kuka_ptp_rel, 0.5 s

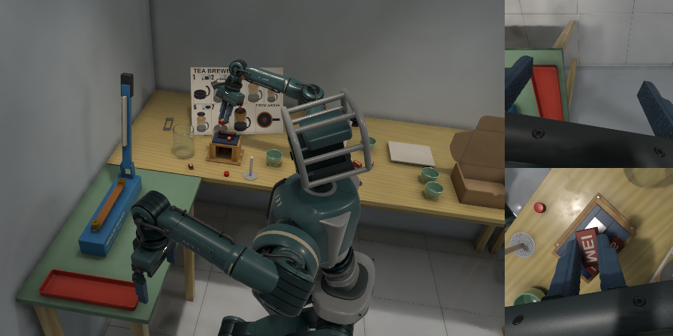R joints 125 62 -118 69 -60 90 -62, 508 -435 956, 13 29 -95, 92 -39 1, 18. L joints 22 134 -5 103 135 -99 7, 283 435 1075, 0 0 -100, 0 100 0, 110. Torso joints 243. Base. Camera -95 970 1897, 25 -75 -61, -93 -36 7

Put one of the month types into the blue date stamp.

R: PTP_REL {A1 0.26, A2 0.17, A3 0.02, A4 0.41, A5 -0.13, A6 0.05, A7 0.27}
R: GRIP(0.0)
L: PTP_REL {A1 0.40, A2 -0.11, A3 -0.27, A4 0.08, A5 -0.08, A6 -0.08, A7 -0.09}
SET_base({forward -8.5, left 6.7, turn_left -0.69})
